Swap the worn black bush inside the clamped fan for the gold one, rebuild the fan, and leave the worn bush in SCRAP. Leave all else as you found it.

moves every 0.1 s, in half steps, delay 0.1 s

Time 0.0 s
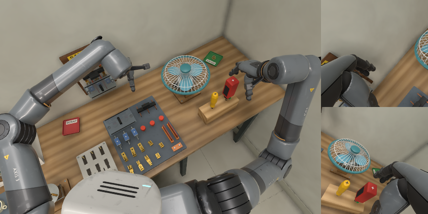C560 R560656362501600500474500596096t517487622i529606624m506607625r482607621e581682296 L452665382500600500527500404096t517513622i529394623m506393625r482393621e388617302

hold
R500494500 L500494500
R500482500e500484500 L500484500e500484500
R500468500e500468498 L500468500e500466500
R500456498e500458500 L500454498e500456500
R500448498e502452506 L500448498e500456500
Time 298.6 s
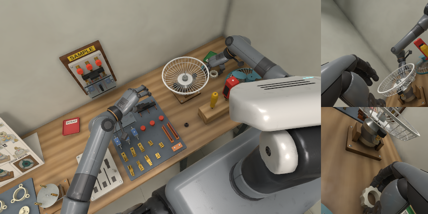C560 R555728435500600500400500503042t516516623i526574625m506575624r486542556e602659356 L466679363542574553454568443039t517482624i526425625m506425624r487460567e422660238

R500434498
R500418496
R494410496
R490406495
R483412489
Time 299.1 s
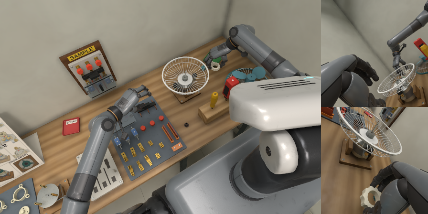C560 R554709435500600501400500503042t516516623i526574625m506575624r486542556e609655355 L466679363542574553454568443039t517482624i526425625m506425624r487460567e422660238

R479420486498500500500
R473430484
R468438480
R462450477
R456458473
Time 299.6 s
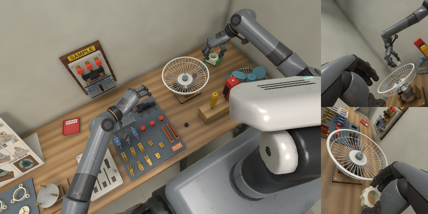C560 R547688431500600500400500503042t516516623i526574625m506575624r486542556e613650356 L466679363542574553454568443039t517482624i526425625m506425624r487460567e422660238

R450470470
R443480466
R433490461
R424498456
R418504450500500502500
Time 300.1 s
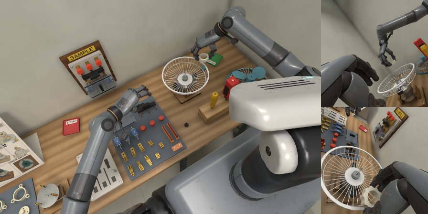C560 R532681422501600500400501503042t516516623i526574625m506575624r486542556e611650357 L466679363542574553454568443039t517482624i526425625m506425624r487460567e422660238

R418506450
R435516459
R452524472
R475532484
R492534495
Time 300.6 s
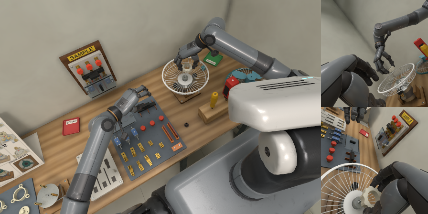C560 R513684410500600500400500503042t516516623i526574625m506575624r486542556e604655358 L466679363542574553454568443039t517482624i526425625m506425624r487460567e422660238

R500536498
R502534500
R502532500
R500532500
R500532500
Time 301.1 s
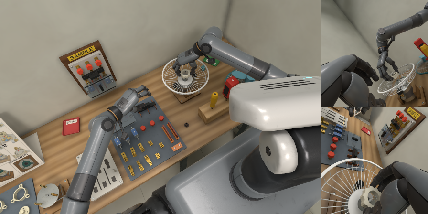C560 R512694410500600500400500503042t516516623i526574625m506575624r486542556e603658356 L466679363542574553454568443039t517482624i526425625m506425624r487460567e422660238

R500530500
R500518500
hold
hold
hold
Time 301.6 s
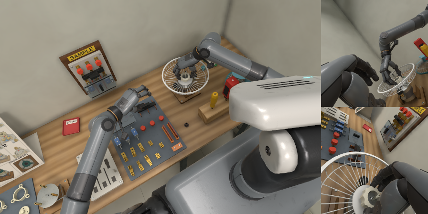C560 R512700410500600500400500503042t516516623i526574625m506575624r486542556e603660355 L466679363542574553454568443039t517482624i526425625m506425624r487460567e422660238

hold
R500500498
R500502498500502500500
R500504498500514500500
R500504498500528500500
R500504498500534500500
R500502498500536500500t504516498r500501500
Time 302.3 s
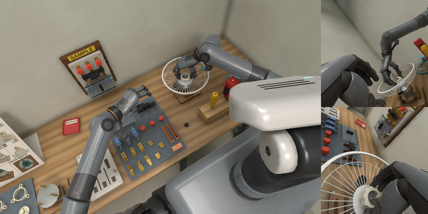C560 R512700410500600500401500517042t515516623i526574624m506575624r486542556e604661353 L466679363542574553454568443039t517482624i526425625m506425624r487460567e422660238

R498502500500536500500
R498502500500534500500
R500502498500520500500
hold
hold
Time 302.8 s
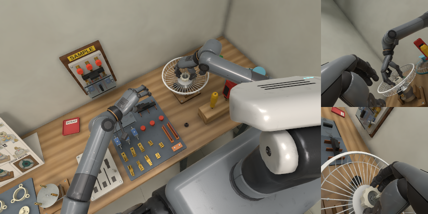C560 R512700410500600500409500542042t516516624i526574624m506574624r486543556e605664349 L466679363542574553454568443039t517482624i526425625m506425624r487460567e422660238

R506502500t502513498i500494499m500494499
R516502505t501504500i500498500m500498500
R534502519t500499500i500500499m500500499
R547502535t499497500i500499500m500500499
R529502540t499496500i500497500m500501500 L504500502
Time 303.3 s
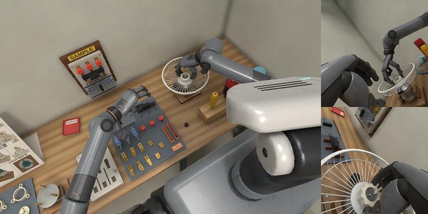C560 R515700412499600500409499541046t517517624i527582625m506575624r486543556e607664349 L465679363542573553454568443039t517482624i526425625m506425624r487460567e422660238

R499502536t499496500i499494500m500503501 L506500502
R472500522t500498500m500503500
R458498503500500498500i500501500m500502500r500499503
R462498477t500501500i500502500m500502500r500499505 L496500498
R475500456r500499505
